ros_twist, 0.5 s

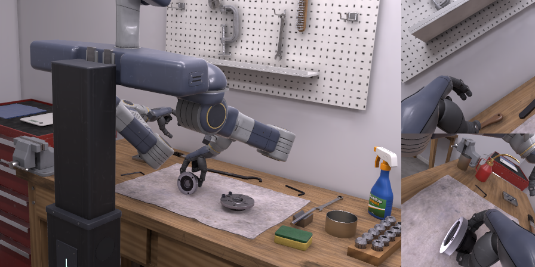R 448 84 41, -17 -1 -99, -6 100 0, 43, tips 15 17 124, 24 76 125, 7 76 125, -10 43 56, -22 42 51. L 602 298 162, 58 -21 -79, -79 10 -61, 50, tips 15 -14 125, 24 -79 125, 6 -80 125, -10 -40 66, -21 -39 60. Base. Camera -932 -956 677, 78 57 -26, 60 -80 4

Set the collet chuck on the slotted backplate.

right_twist: {linear: {x: -0.038, y: -0.002, z: 0.030}, angular: {x: 0.01, y: -0.09, z: 0.00}}
right_gripper: {position: 0.029}
right_thumb: {thumb_x: -0.001, thumb_y: -0.009, thumb_z: 0.005}
right_index: {index_x: -0.001, index_y: 0.004, index_z: 0.001}
right_middle: {middle_x: 0.000, middle_y: 0.004, middle_z: 0.002}
right_ring: {ring_x: 0.000, ring_y: 0.000, ring_z: 0.000}
right_little: {little_x: 0.000, little_y: 0.000, little_z: 0.000}
left_twist: {linear: {x: 0.000, y: 0.000, z: 0.000}, angular: {x: 0.00, y: 0.00, z: 0.00}}
left_gripper: {position: 0.050}
left_thumb: {thumb_x: 0.000, thumb_y: 0.000, thumb_z: 0.000}
left_index: {index_x: 0.000, index_y: 0.000, index_z: 0.000}
left_middle: {middle_x: 0.000, middle_y: 0.000, middle_z: 0.000}
left_ring: {ring_x: 0.000, ring_y: 0.000, ring_z: 0.000}
left_little: {little_x: 0.000, little_y: 0.000, little_z: 0.000}
cmd_vel: {linear: {x: 0.000, y: 0.000}, angular: {z: 0.000}}
